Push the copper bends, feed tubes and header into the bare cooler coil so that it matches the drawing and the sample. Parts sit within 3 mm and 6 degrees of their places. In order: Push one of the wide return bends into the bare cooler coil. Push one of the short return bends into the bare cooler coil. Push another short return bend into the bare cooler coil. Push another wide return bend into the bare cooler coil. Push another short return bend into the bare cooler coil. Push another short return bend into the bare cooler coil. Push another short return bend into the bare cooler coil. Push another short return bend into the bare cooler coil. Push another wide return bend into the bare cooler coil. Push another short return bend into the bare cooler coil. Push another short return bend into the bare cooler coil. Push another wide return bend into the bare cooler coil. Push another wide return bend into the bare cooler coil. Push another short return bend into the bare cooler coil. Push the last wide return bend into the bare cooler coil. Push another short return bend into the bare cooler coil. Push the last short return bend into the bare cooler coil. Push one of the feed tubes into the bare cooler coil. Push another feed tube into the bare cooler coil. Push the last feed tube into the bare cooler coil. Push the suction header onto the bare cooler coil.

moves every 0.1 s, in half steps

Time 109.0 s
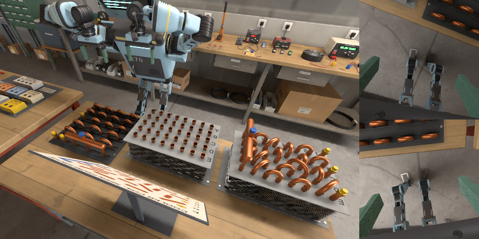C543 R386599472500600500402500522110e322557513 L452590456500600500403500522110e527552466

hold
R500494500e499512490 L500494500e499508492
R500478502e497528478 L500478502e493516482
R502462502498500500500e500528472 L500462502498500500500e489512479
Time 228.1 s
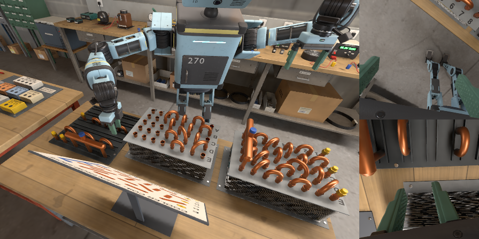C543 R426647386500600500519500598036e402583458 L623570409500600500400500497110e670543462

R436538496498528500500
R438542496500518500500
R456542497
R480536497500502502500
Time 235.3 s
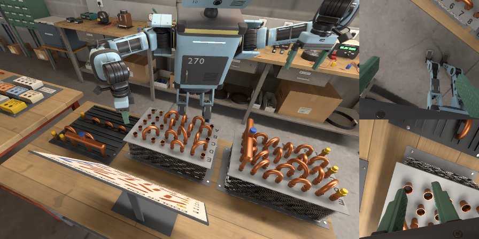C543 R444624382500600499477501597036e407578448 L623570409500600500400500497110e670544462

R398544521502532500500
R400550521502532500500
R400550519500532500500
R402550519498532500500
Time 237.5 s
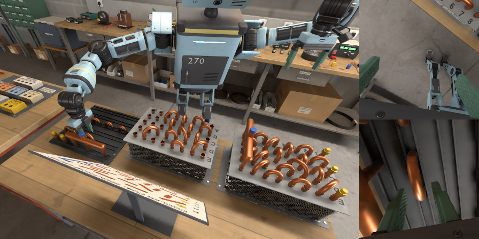C543 R384665396500600500534499594036e398585466 L623570409500600500400500497110e670544462

R494526502
R498516502
R500504500
hold
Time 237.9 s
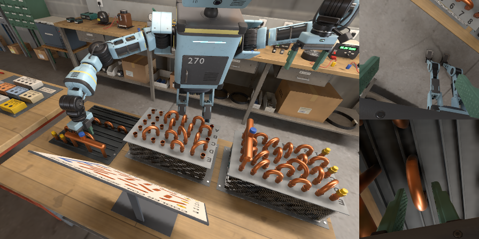C543 R383669396500600500534500594036e399586465 L623570409500600500400500497110e670544462

R500500500500500502464
R500500500
hold
hold
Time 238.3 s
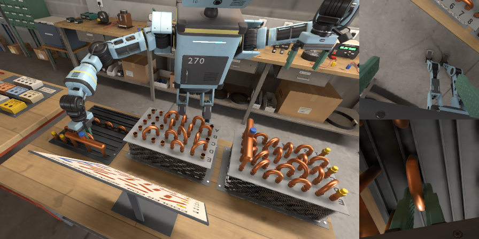C543 R383669396499600500534500594014e399586465 L623570409500600500400500497110e670544462

R500496500
R500478500
R502456498
R516432497
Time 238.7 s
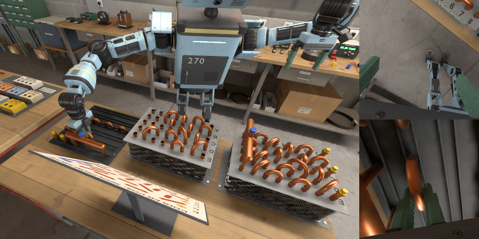C543 R383664396499600500534500594014e398584467 L623570409500600500400500497110e670544462

R536416496500498498500
R560420496500490498500
R581434493500482500500
R595446492500476500500
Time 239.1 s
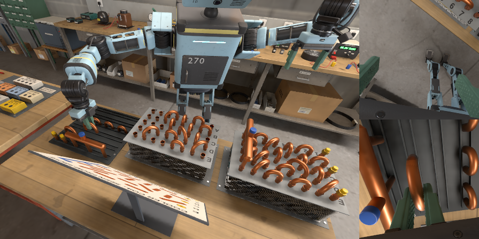C543 R396648395499600500527501596014e396579470 L623570409500600500400500497110e670543462

R601452491500472500500
R603458491502470500500
R603458491502468498500
R601456491500468498500
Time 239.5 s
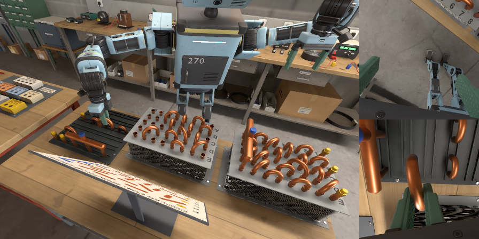C543 R418638392500600500505500600014e397579466 L623570409500600501400500497110e670544462

R601456491500470500500e517494459
R603458491500470500500
R603460491500470500500
R605466491502470500500
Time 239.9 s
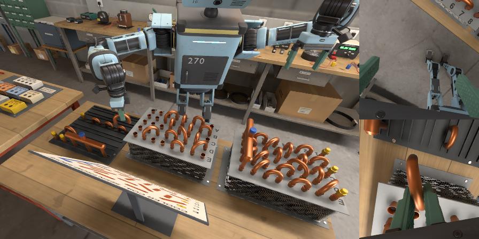C543 R440629390499600499482501598014e402578457 L623570409500600500400500497110e670544462

R607470489502470500500
R609476489500472498500
R607484491500474498500
R597496492500482500500
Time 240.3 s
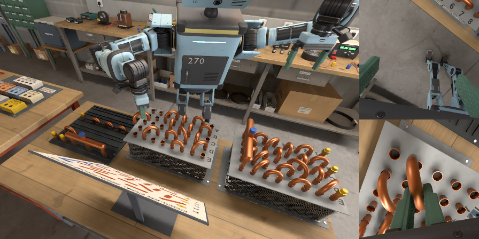C543 R463624388500600500462500592014e411580443 L623570409500600500400500497110e670544462

R583506494500490500500e543502453
R552520496
R522528497
R504520498
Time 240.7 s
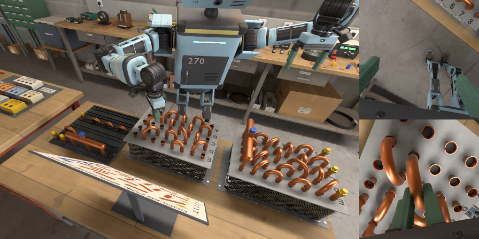C543 R475627387500600500458500591014e418581436 L624570409500600501400500497110e670544462

hold
hold
hold
R500508502
R500514502
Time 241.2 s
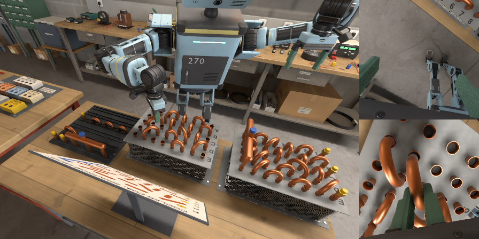C543 R475629387500600500458500591014e418582436 L623570409500600500400500497110e670544462

R500514502
R500510500
R500512500
R500516500
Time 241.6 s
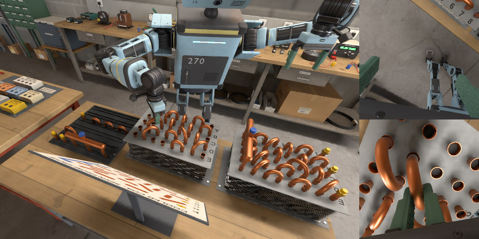C543 R475632387500600500458500591014e417583437 L623570409500600500400500497110e670544462

R500518500
R500518500
R500512500
hold
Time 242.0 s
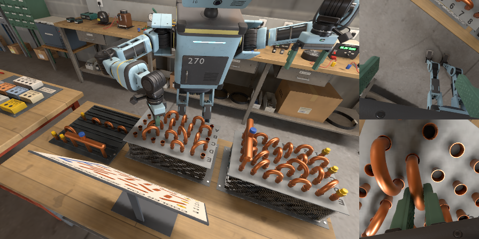C543 R475634387500600500458500591014e418584437 L623570409500600500400500497110e670544462

hold
R500506500500500500510
R500506500500500500508
hold
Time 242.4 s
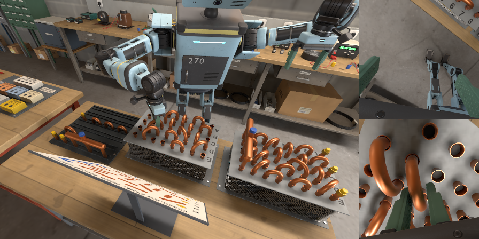C543 R475635387500600500458500591022e418584437 L623570409500600501400500497110e670544462

hold
R500496500
R500480500
R500462500
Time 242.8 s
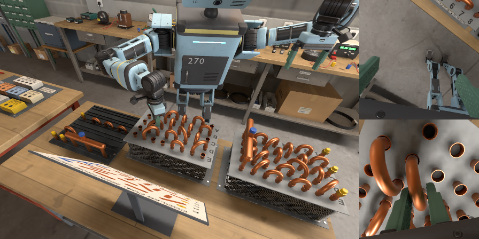C543 R475634387500600500458500591022e418584437 L623570409500600500400500497110e670544462

R500448500
R492444505500500500514
R467452516500506500500
R438470530500516500500
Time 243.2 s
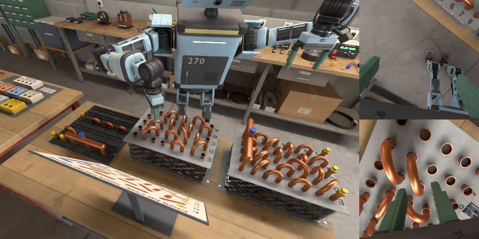C543 R472623388500600500459500591036e415579438 L624570409500600500400500497110e670544462

R423500535500526500500
R423528535502532500500
R428546533502534500500
R432552531500536500500
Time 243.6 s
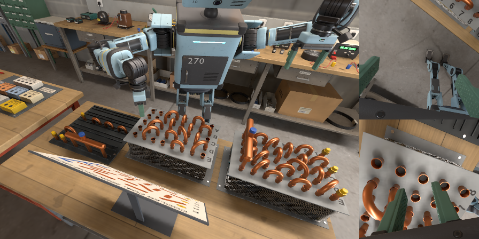C543 R458625395500600500477500597036e405580452 L623570409500600500400500497110e670544462

R434556532500536500500
R434558532500536500500
R436560532500536500500
R436560530500536500500
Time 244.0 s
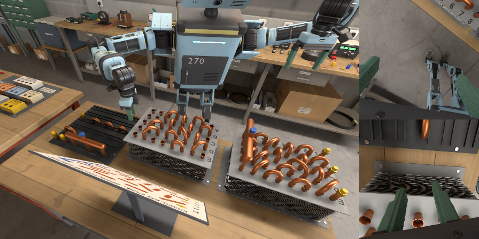C543 R444638402500600500504500600036e398580465 L623570409500600500400500497110e670544462

R436560530500534500500
R436562530500532500500
R442560528500524500500
R452556523500516500500
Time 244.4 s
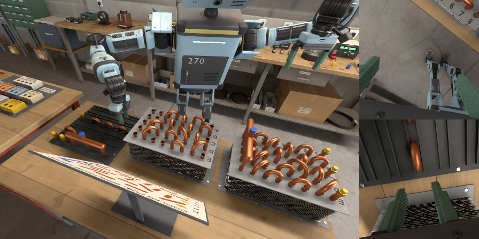C543 R428652410500600500531500595036e394579476 L623570409500600500400500497110e670544462

R471546514
R488536505
R496520502
hold
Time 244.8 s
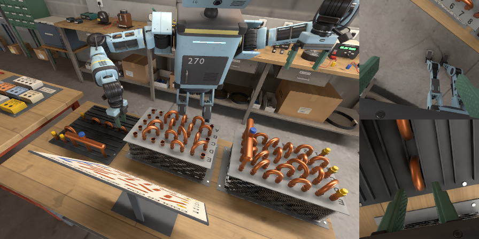C543 R424660412500600500533500594036e394580477 L623570409500600500400500497110e670544462

hold
hold
R498514500
R496528500
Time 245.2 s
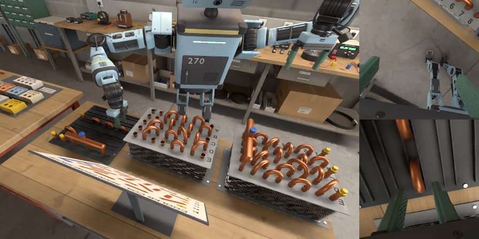C543 R424662412500600500533500594036e394580477 L623570409500600500400500497110e670544462

R496538502
R494540502500502500500
R496536502
R496528500
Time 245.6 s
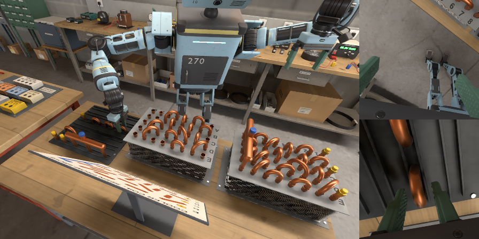C543 R423669412500600500534500594036e395583475 L623570409500600500400500497110e670544462

R498516500e503500492
hold
hold
R500500502500500500464
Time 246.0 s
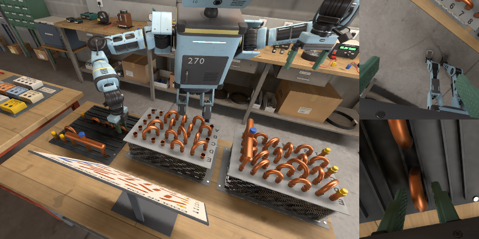C543 R423671412500600500534500594036e395583475 L623570409500600500400500497110e670544462

hold
hold
hold
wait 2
R500498500
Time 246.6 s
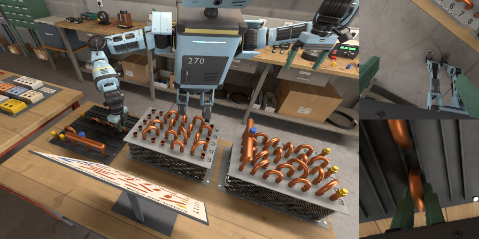C543 R423671412500600500534500594014e395582475 L623570409500600500400500497110e670544462

R500482500
R500458498
R504432494
R513412491
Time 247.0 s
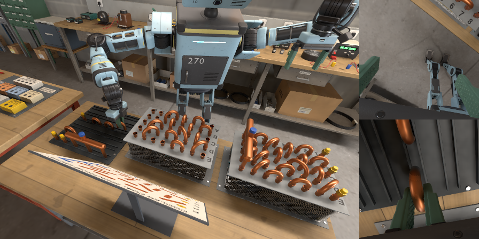C543 R423663412500600500534500594014e394580477 L623570409500600500400500497110e670544462

R523406482
R536408472
R549416461
R555424454
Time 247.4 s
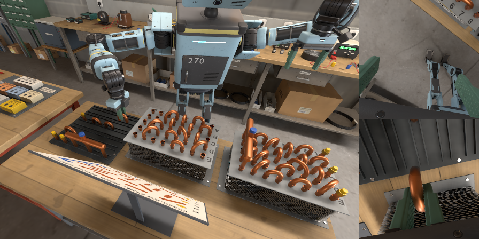C543 R432641404500600500534500594014e395578473 L623570409500600500400500497110e670544462

R563434450
R566438446e531500426
R568438446
R568436446
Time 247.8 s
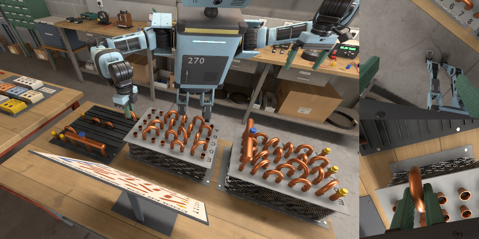C543 R446627393500600500534500594014e401579457 L623570409500600500400500497110e670543462

R568442446
R568442444
R570446443
R572450441
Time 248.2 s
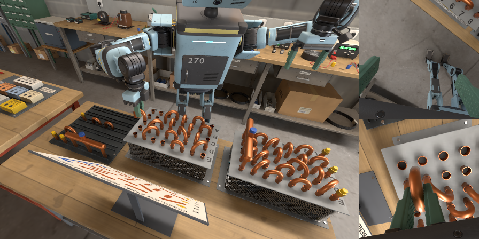C543 R461615380500600500534500594014e413577441 L623570409500600500400500497110e670543462

R576460439
R576478439
R566520448
R549558459
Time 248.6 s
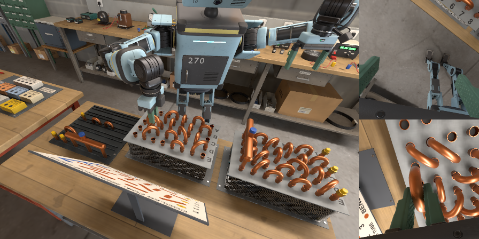C543 R475613369500600500534500594014e428575427 L624570409500600500400500497110e670543462

R528578476
R511576489
R502562498
R500542500
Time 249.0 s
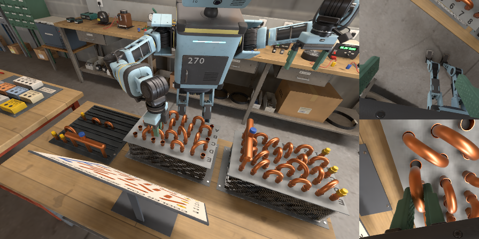C543 R479629366500600500534500594014e432582426 L623570409500600500400500497110e670543462

R500522500
hold
hold
hold
R500506502
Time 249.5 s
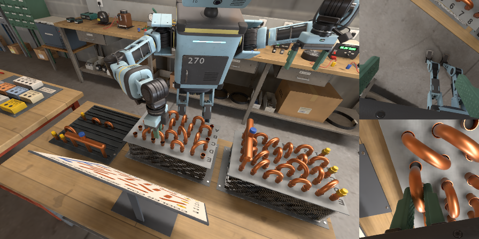C543 R479631366500600500534500594014e432583426 L623570409500600500400500497110e670543462

R498512502
R498514502
R500512500
R500512500
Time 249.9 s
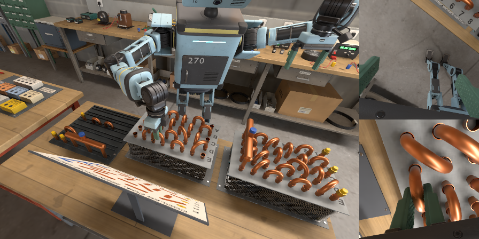C543 R478634366500600500534500594014e431584426 L623570409500600500400500497110e670543462

R500514500
R500518500
R500520500
hold
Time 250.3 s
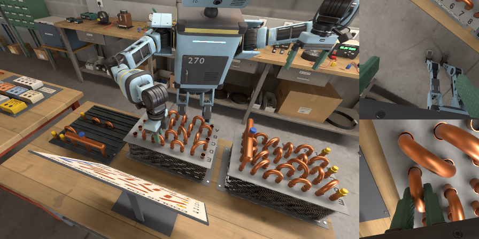C543 R478637366500600500534500594014e432586427 L623570409500600500400500497110e670543462

R500506500
hold
hold
R500506500500500500510
hold
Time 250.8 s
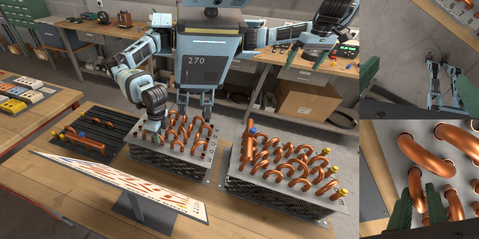C543 R478638366500600500534500594024e432586427 L623570409500600501400500497110e670543462

hold
hold
R500488500
R500470500
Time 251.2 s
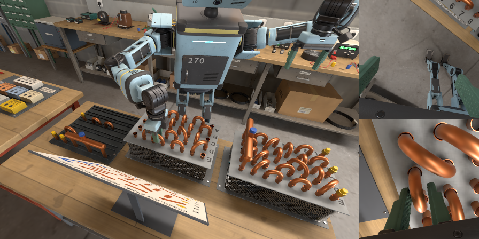C543 R478637366500600500534500594024e432586427 L623570409500600500400500497110e670543462

R498452500500500500512
R494440502
R471444510
R434456522
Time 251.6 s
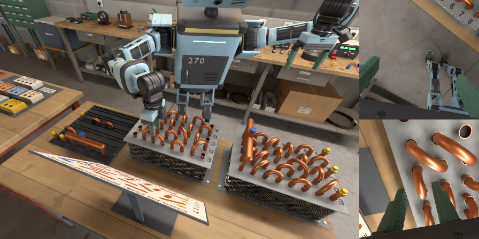C543 R474624368500600500534500594036e429581427 L624570409500600500400500497110e670543462

R406474528
R396492531
R396508533
R396516533e440494560
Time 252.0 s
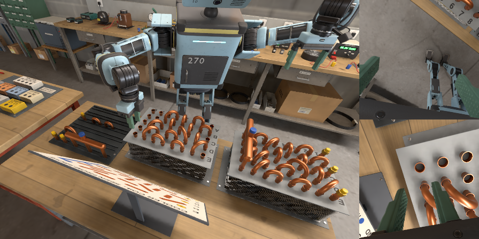C543 R452623375500600499534500594036e415579438 L623570409500600500400500497110e670543462

R396520531
R398524531
R398528531
R398532531
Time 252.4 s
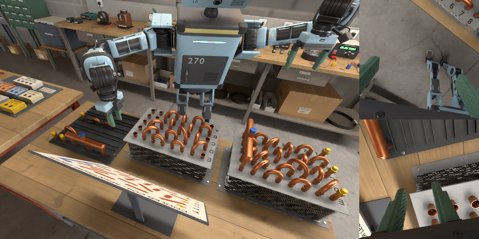C543 R432628381500600500534500594036e404579452 L623570409500600500400500497110e670544462

R400534531
R400534531
R400534531
R400536531
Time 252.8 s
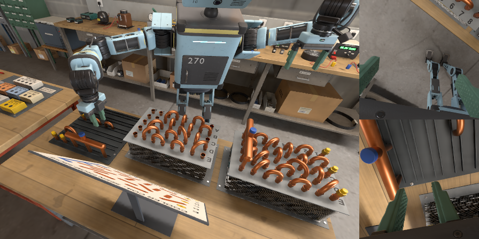C543 R407636389500600500534500594036e398579464 L623570409500600500400500497110e670544462

R400536531
R400536529
R400536529
R400536531
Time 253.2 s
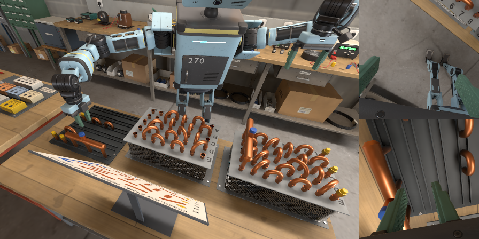C543 R386644396500600500534500594036e396579470 L623570409500600500400500497110e670544462

R402536531
R400534531
R406534530
R416536526
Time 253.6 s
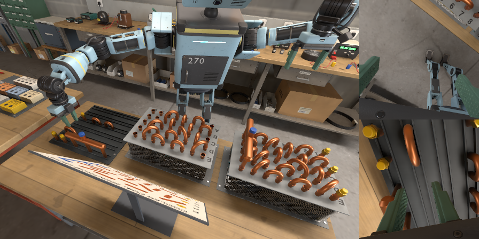C543 R365651403500600500534500594036e396580471 L623570409500600500400500497110e670544462

R441536518
R469536510
R488528503
hold
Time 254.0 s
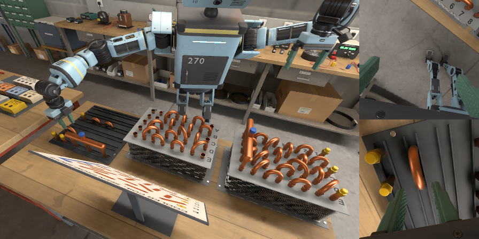C543 R358658404500600500534500594036e398584467 L623570409500600500400500497110e670544462

hold
hold
R498514502e502498498
R496528502
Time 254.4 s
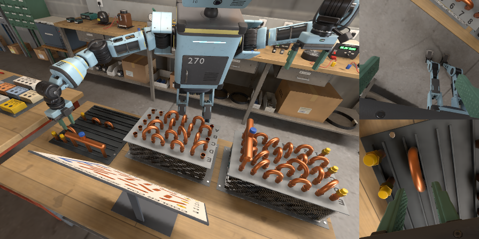C543 R358660405500600500534500594036e398584467 L623570409500600500400500497110e670544462

R494536502
R494538504
R494534504
R496526504
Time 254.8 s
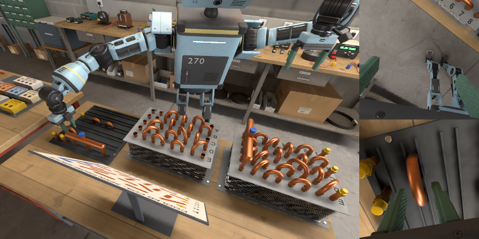C543 R357667405500600500534500594036e400588464 L623570409500600500400500497110e670544462

R498514502
hold
hold
R500500500500500500464
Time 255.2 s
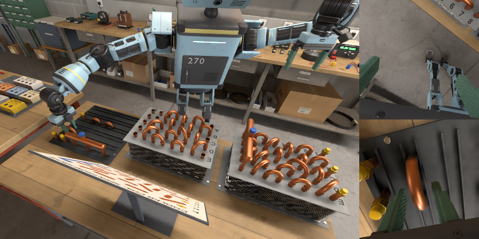C543 R356669406500600500534500594036e400589463 L623570409500600500400500497110e670544462

hold
hold
hold
R500498500
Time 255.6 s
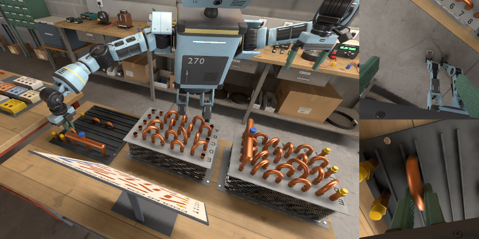C543 R356669406500600500534500594014e400589463 L623570409500600500400500497110e670544462

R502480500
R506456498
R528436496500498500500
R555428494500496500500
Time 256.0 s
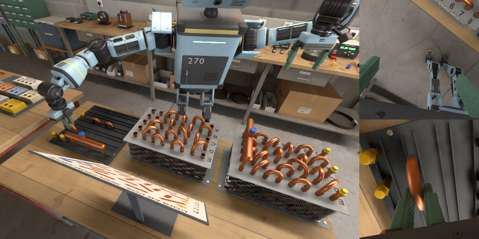C543 R361658405500600500533500594014e397584468 L623570409500600500400500497110e670544462

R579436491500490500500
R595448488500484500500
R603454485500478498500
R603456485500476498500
